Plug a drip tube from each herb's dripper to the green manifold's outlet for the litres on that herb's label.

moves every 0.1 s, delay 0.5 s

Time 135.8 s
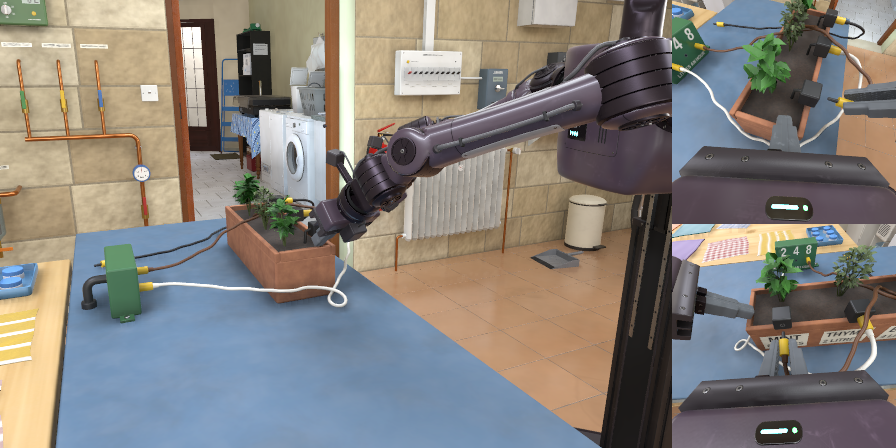C516 R501576506426559466459500591013e572544606 L490578485451564559577500563000e588507411

R492500496
R491499496
R490499495
R490499496500500501500
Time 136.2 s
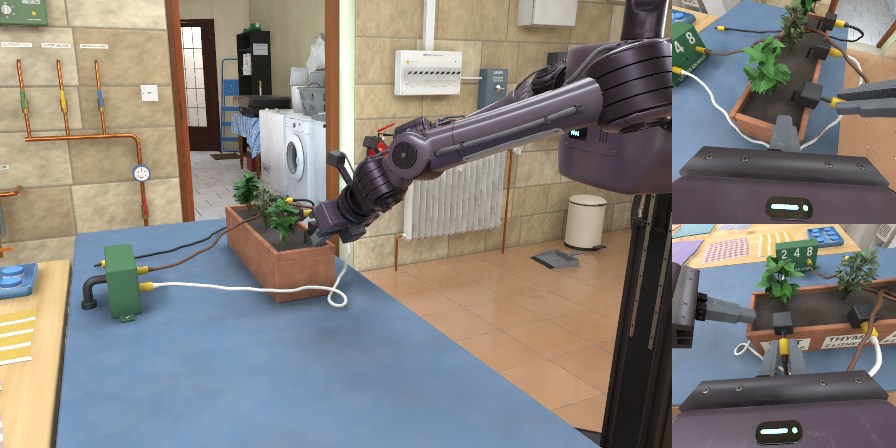C516 R498576504426558467459500591013e571544604 L489578485450562560577501563000e588508411

R489499495
hold
hold
hold
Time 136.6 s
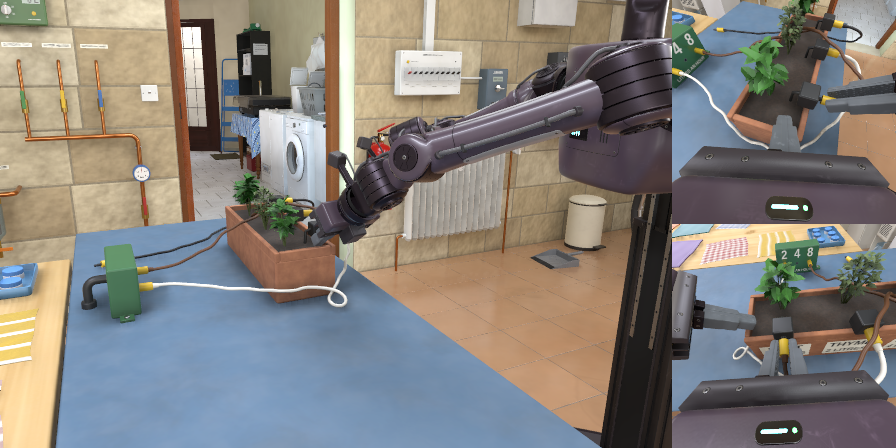C516 R496576503426559467459500591013e570544602 L489579486450562561578501563000e588508411

hold
R498499499
R503499501
R503499501 L504516493
hold
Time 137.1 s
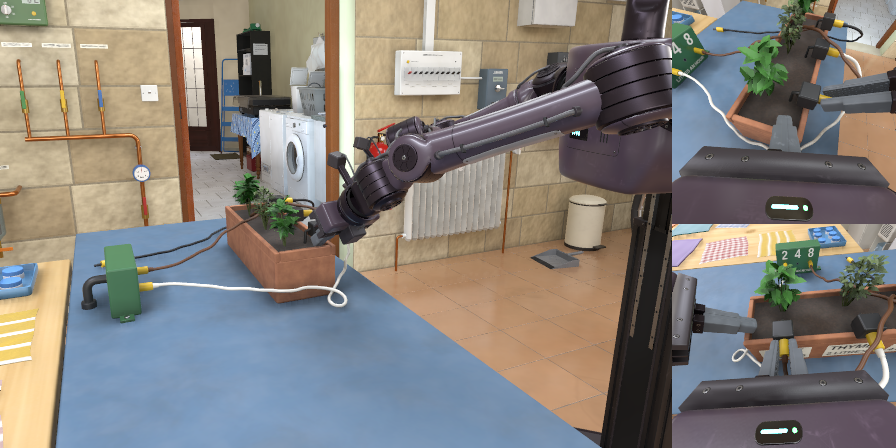C516 R494576503427559467458500591013e569544601 L489579486450562561578501563000e588509412

hold
R501499499
hold
hold
hold
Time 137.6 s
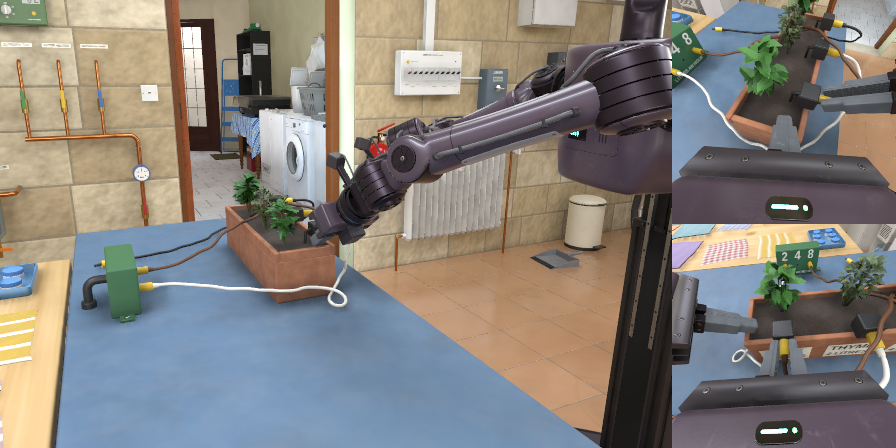C516 R495576503426558466459500591013e569544602 L489579486450562561578501563000e588508412

R500500499
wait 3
R501500499500500500521
hold
hold
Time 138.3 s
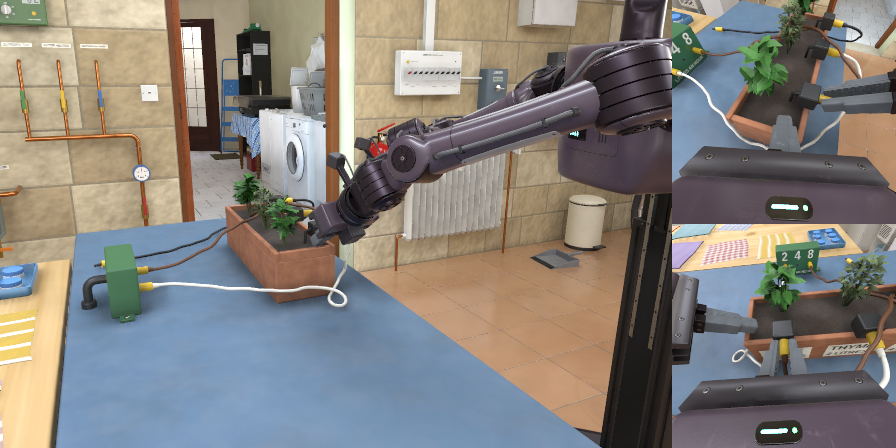C516 R495576503426558466459500591013e569544602 L489579486450562561578501563000e588509412

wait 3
R501498499 L505514493
R503495501 L506510494
R505490502 L508502496
R506483503 L512489498
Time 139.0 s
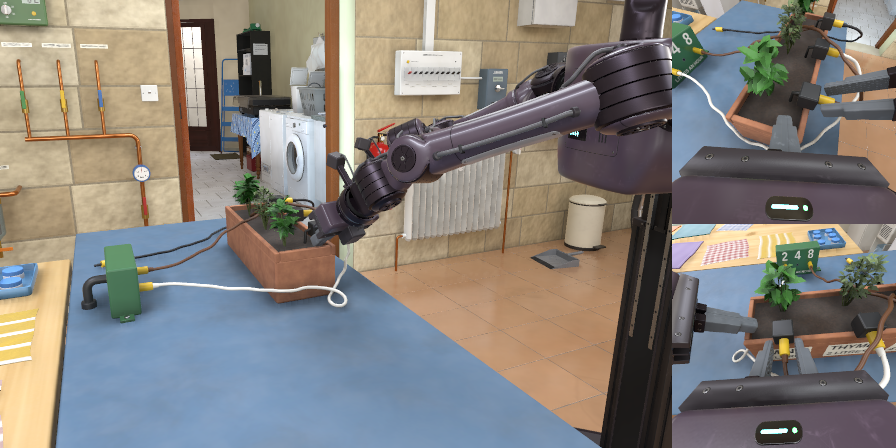C516 R495576503426558466459500591034e569544602 L489579486450562561578501563000e588508412

R505477503 L516474499499499498500
R500472504501500500500 L516462495500497500500
R492472505501500499500 L517465488500495500500
R480473506501500498500 L517474475500491500500
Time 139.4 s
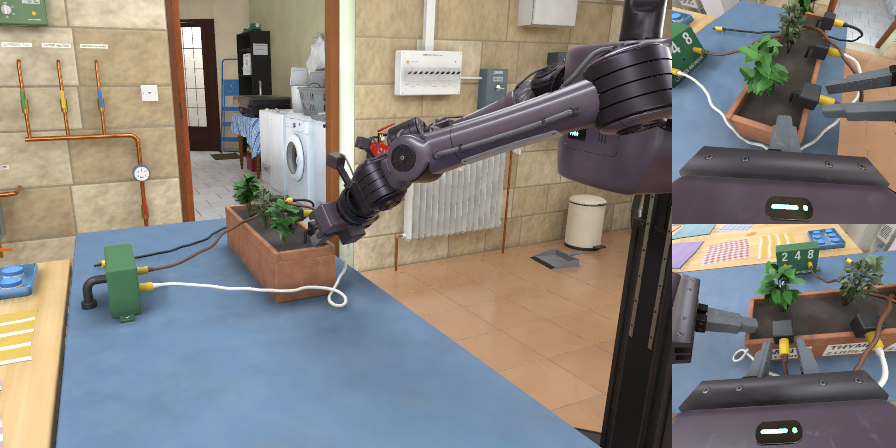C516 R495575503426558466459500591034e570544602 L489579486450562560578501563000e588508411

R470475506501500498500 L517482463500488500500
R462477506501500498500 L518486456500487500500
R457480506501500498500 L520487452500487500500e534495477
R457483506501500498500 L521488450500486499500e536495479
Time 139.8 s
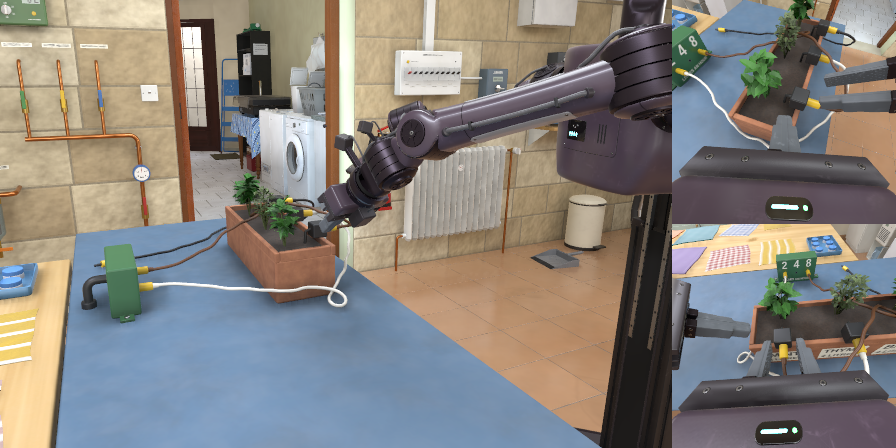C516 R495565505426558466458500591034e568541601 L495568484449564558575500566000e595500405

R461485505501500498500 L520489451500486499500
R468487505 L520490451500486500500
R476489504500500499500 L520489451500485500500
R484493503 L521489451499486500500
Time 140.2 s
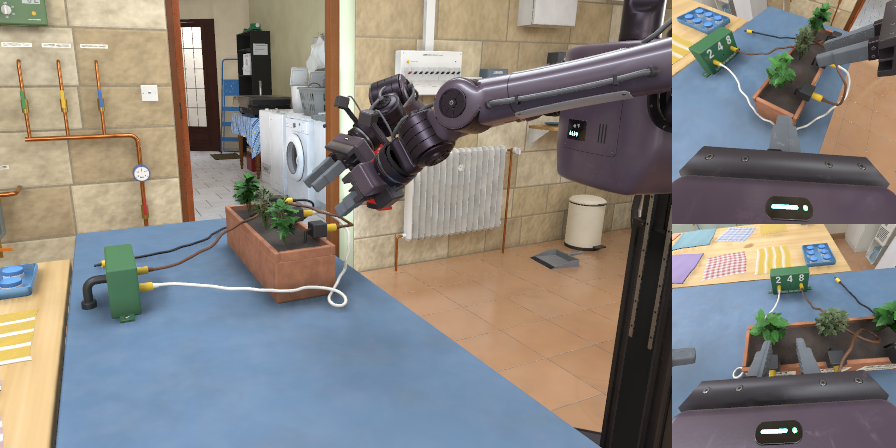C516 R483556507428561467458500591034e563537597 L501561470441564549564500577000e605499396

R491496503 L521488451499486500500
R497498502 L520489451500486500500
R500499501 L519489453500486500500
L518490458500487499500
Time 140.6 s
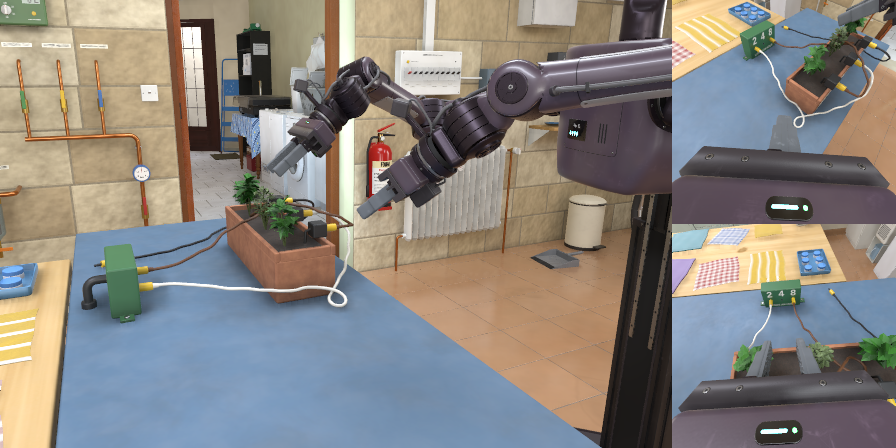C516 R465549509430564468458500591034e558530589 L510556448432564536546500589000e623499387

L515492466500490499500
L510494477500493500500
L506496486499495500500
L503498495
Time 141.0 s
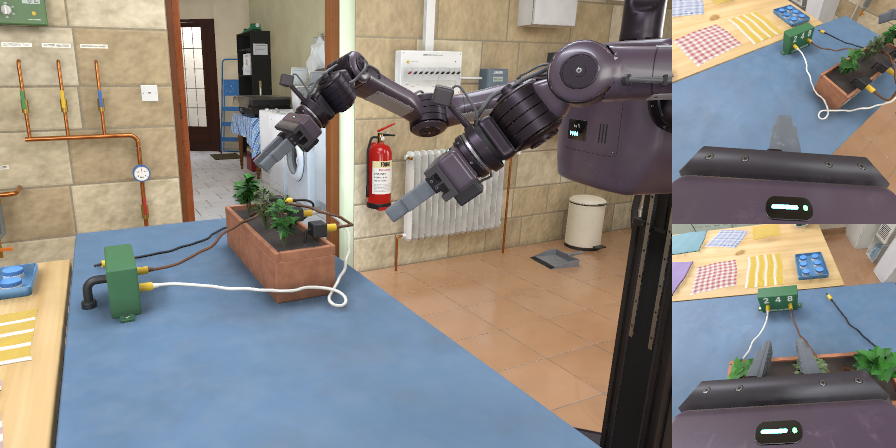C516 R460547510430564468458500591034e557527586 L519551426425564520525500597000e640503382

hold
L501499501
L501499501
hold
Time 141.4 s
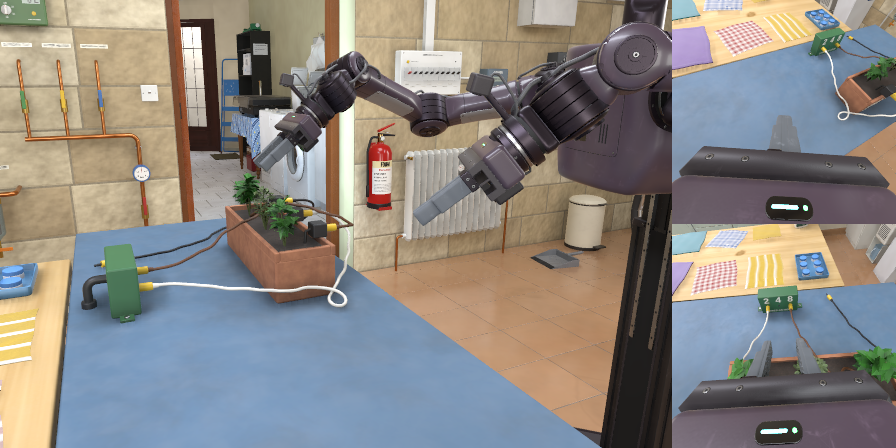C516 R460547510430564468458500591034e557527586 L525547410423564507509499600000e650507381

hold
L500499502
L500499503
hold
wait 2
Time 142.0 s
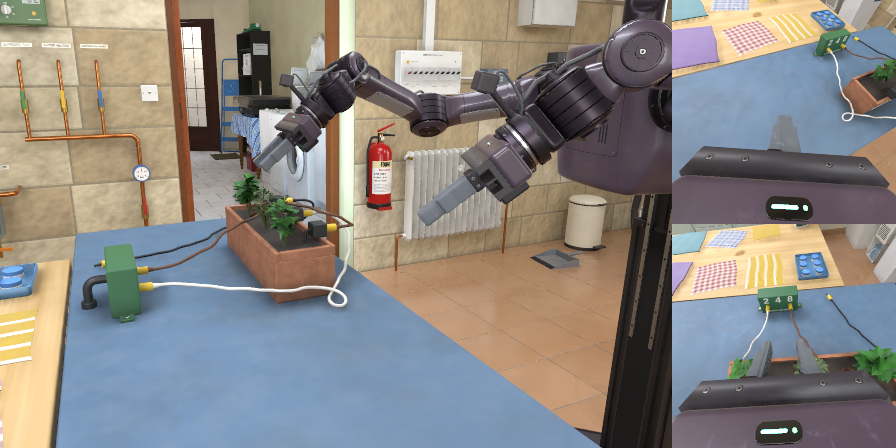C516 R460547510430564468458500591034e557527586 L526547409424564506508500600000e650507381

B503498503
B509493511
B517486523
B526480534
B533474543
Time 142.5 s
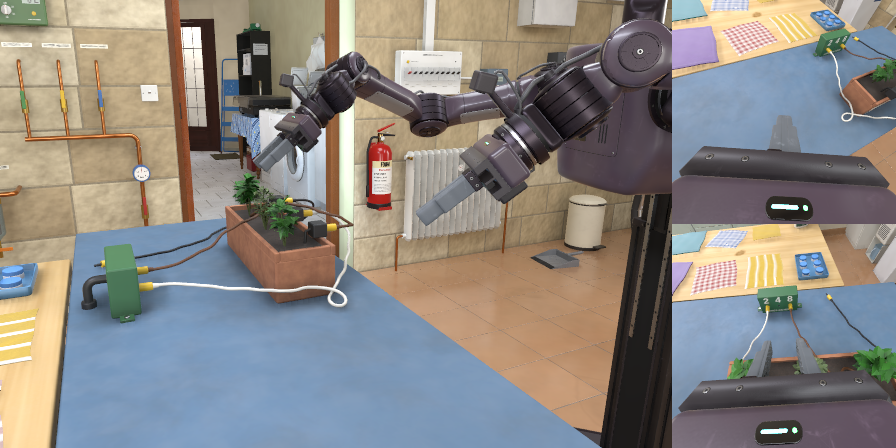C516 R460547510430564468458500591034e557527586 L525547409424564506508500600000e650507381

B539470550
B544467556
B547466560
B548465562
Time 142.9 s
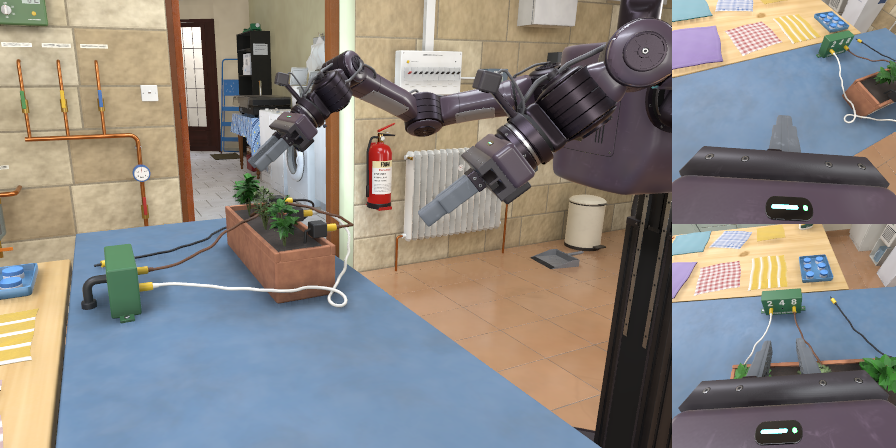C516 R455547503432564465454500589034e544527584 L526547406423564502503500600000e650507385

B547465561
B545466558
B541469553
B536473546
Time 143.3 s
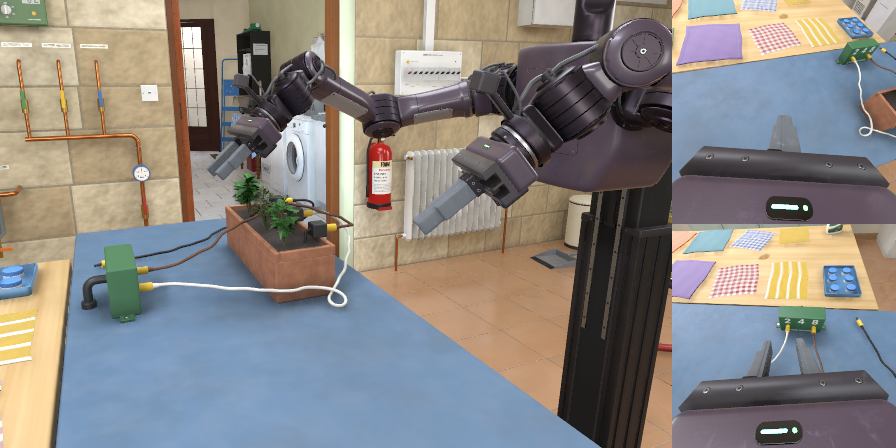C516 R441547485437564456442500582034e521527577 L524547398424564492490500599000e651507393

B529478537
B521483528
B513490517
B505496507
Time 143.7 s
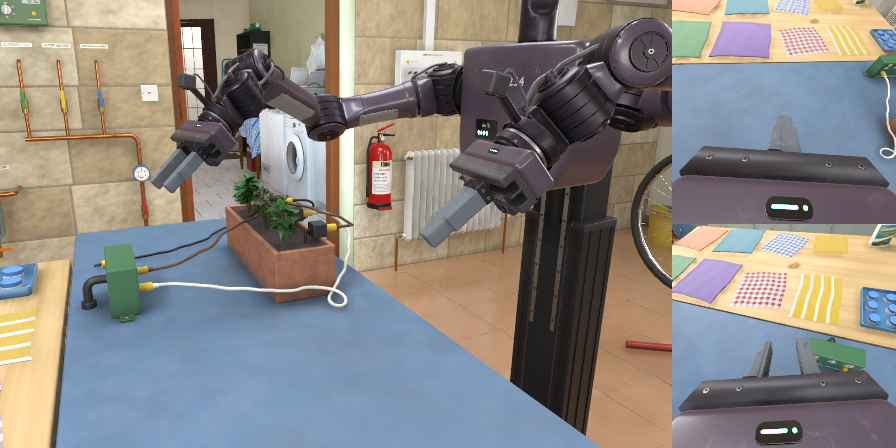C516 R425547452448564444427500568034e482527558 L524547384427564476469500595000e650507408

hold
hold
hold
hold
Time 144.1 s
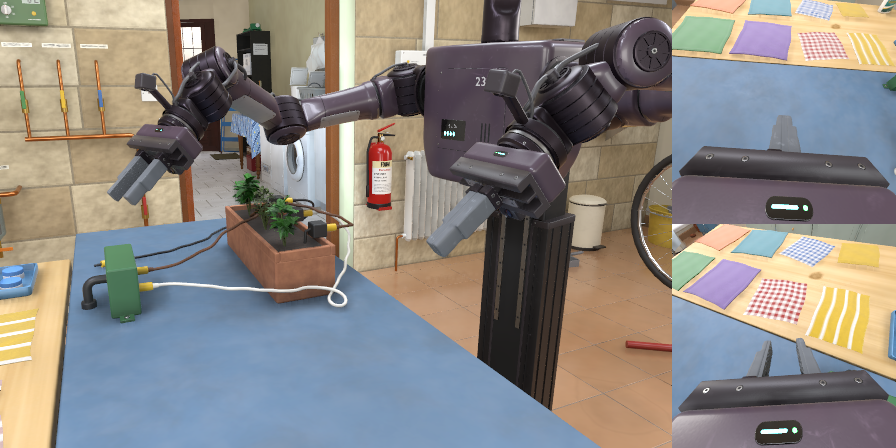C516 R419548436454564439420500560034e469527549 L525548378430564469460500592000e649507413

hold
hold
hold
hold
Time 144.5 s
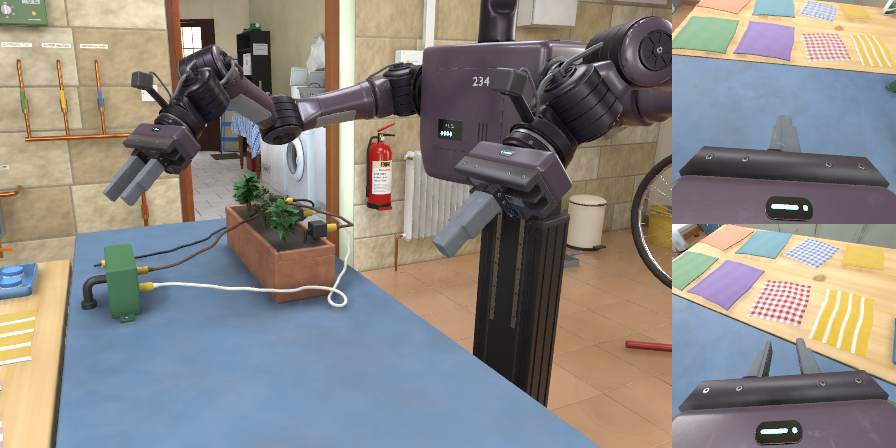C516 R420547434454564438420500559034e467527548 L526547378430564468459500591000e648507414

hold
R498501506
R495503512
R492506521501501499500
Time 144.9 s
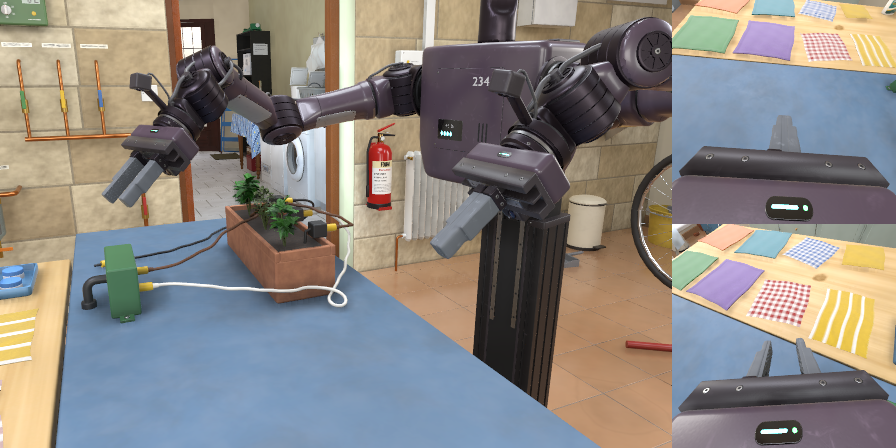C516 R420547434455564438420500559034e467527547 L525547377430564469459500591000e648507413

R489508529
R484511537501502499500
R481514544501502499500
R480515547501502499500
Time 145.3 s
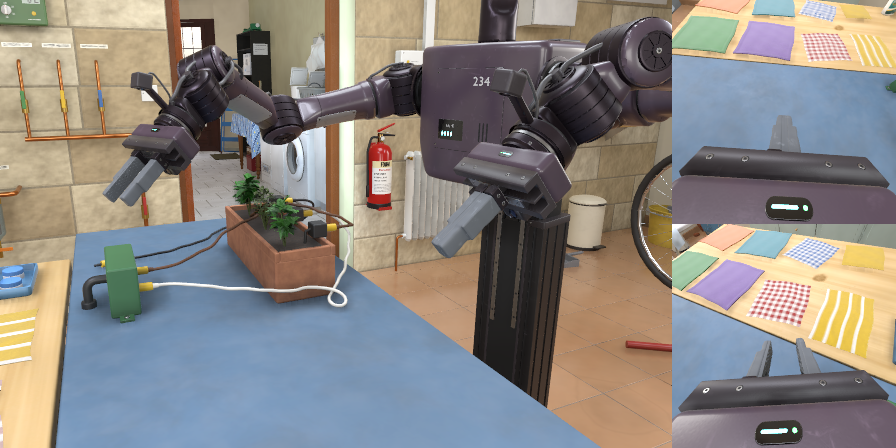C516 R419548435454564438420500559034e467528550 L526547377430564468459500591000e648507413

R480516548502502499500
R480515548502502499500
R479515548501502498500
R479516547501503498500
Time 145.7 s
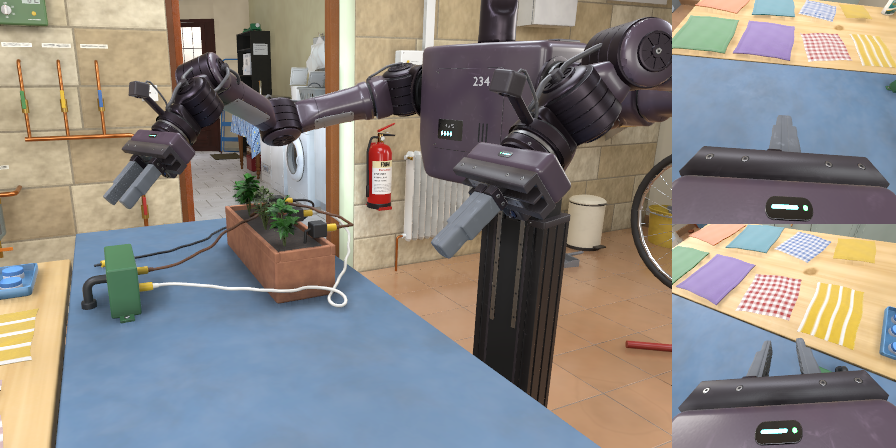C516 R413552449454566440421500561034e466530562 L526547377430564468459500591000e648507413

R480516547502503499500
R480515548502502499500
R480515548501502499500
R480515547501502499500
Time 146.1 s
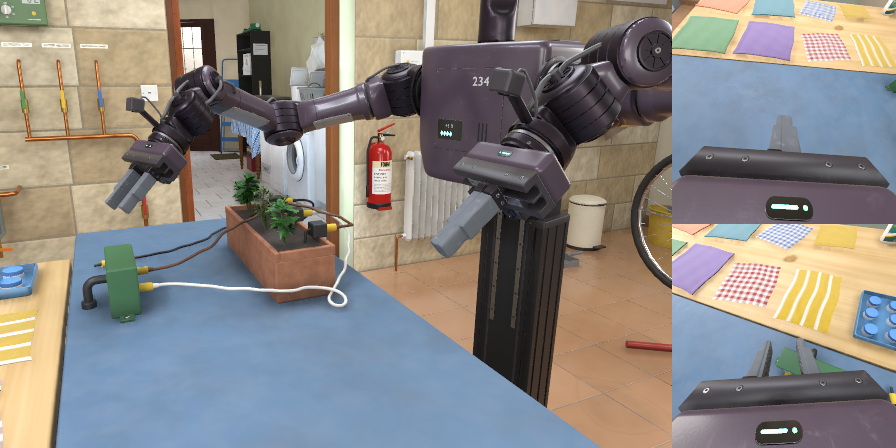C516 R405558467453568443423500563034e466531573 L526547378430564468459500591000e648507413

R480516547502502499500
R480515547502503499500
R480515547501503498500
R481516545501502498500
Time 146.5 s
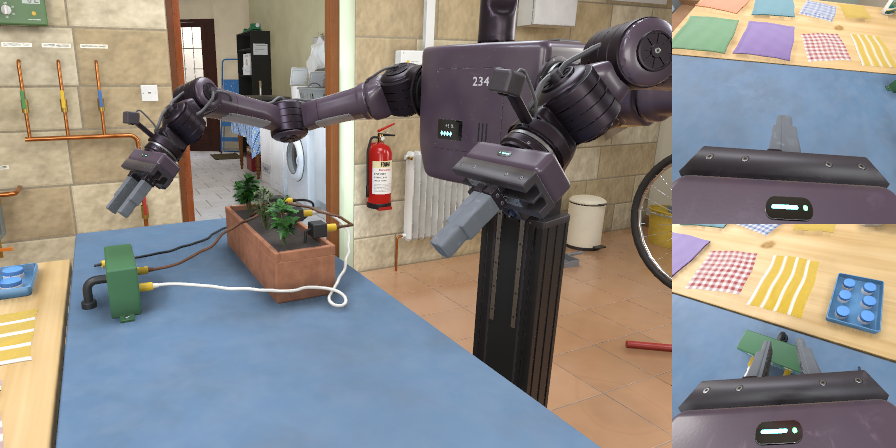C516 R394566490453570447425500567034e470530590 L526547378430564468459500591000e648507413

R482517540501502499500
R484521530
R487524521501501500500
R490523510501501500500
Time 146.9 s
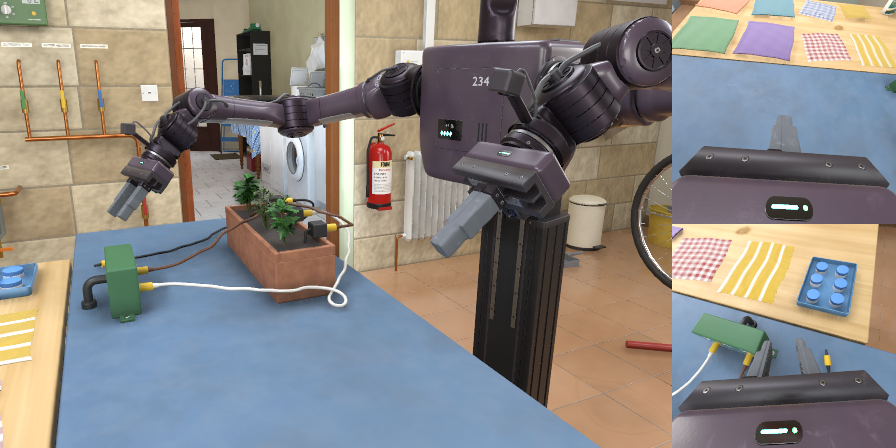C516 R386573508452572450428500569034e472529596 L525547378430564468459500591000e648507413

R494520503
R497514499
R499508499
R501503499
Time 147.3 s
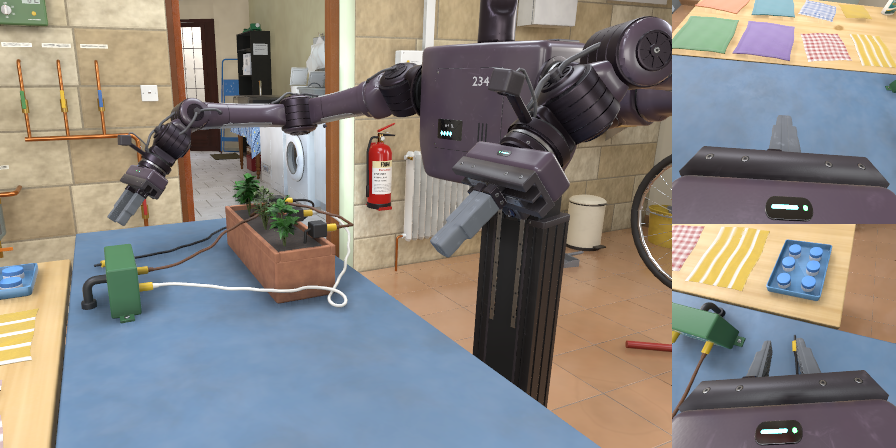C516 R378581525452574452429501571034e474528600 L525547378430564468459500591000e648507413

hold
R501499501
hold
R501500500
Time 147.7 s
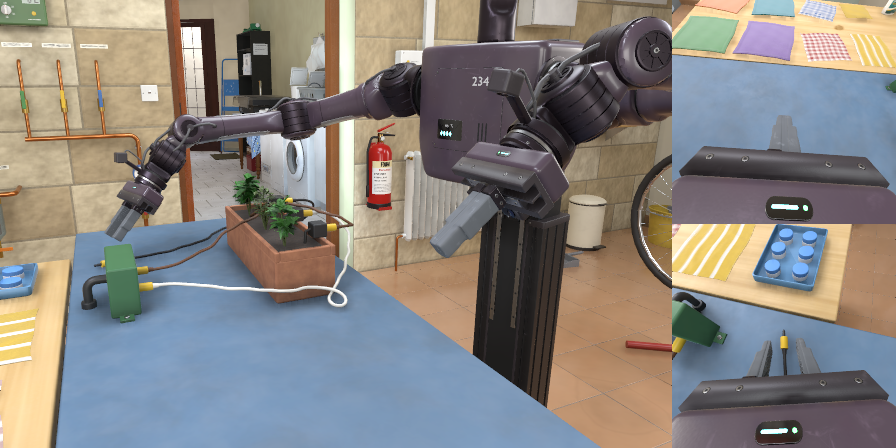C516 R374590528452574453430500571034e473531597 L525547378430564468459500591000e648507413

R499508498500501500500
R497516496500502499500
R496521494500502499500
R495521495501502500500
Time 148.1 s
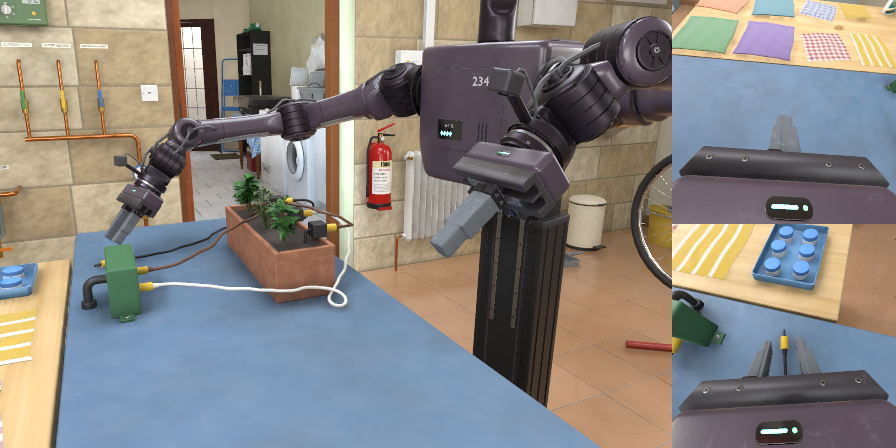C516 R374591528452574453430500571034e473531596 L525547378430564468459500591000e648507413

R497516496
R498509497
R500503499
hold
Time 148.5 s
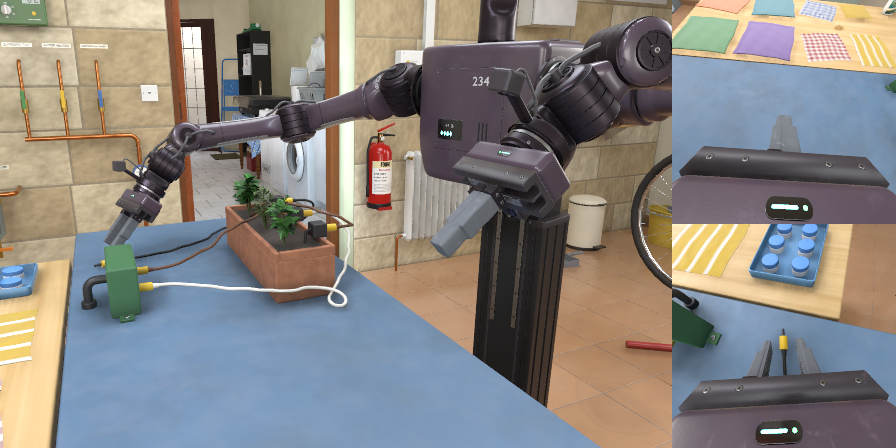C516 R373596526452575454431501573034e472534592 L525547378430564468459500591000e648507413

hold
R501499501500500500466
hold
hold
